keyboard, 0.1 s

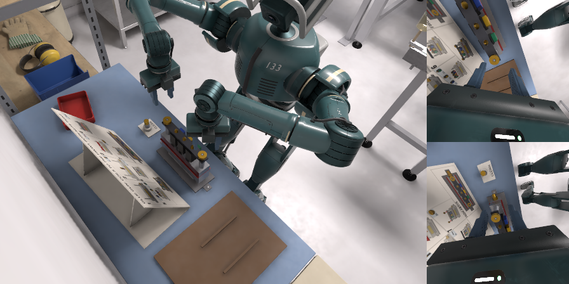R -113 753 664, 0 100 0, 79 0 61, 44. L 26 752 489, 0 100 0, 100 0 4, 50. Base. Camera 984, 5 83 55, 100 -6 0

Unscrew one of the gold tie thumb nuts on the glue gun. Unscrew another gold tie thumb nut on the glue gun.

R> d2 r2 s7 e9 L> a1 q4 x6
